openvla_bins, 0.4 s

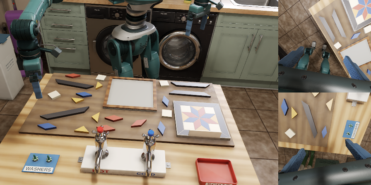R -360 -27 842, -5 79 61, 33 59 -74, 110. L 268 -299 1120, -5 79 61, -72 40 -57, 110. Base. Camera 1546, 5 -79 -61

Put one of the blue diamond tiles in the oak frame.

124 129 128 128 130 130 255 128 128 128 128 128 128 255 128 128 128
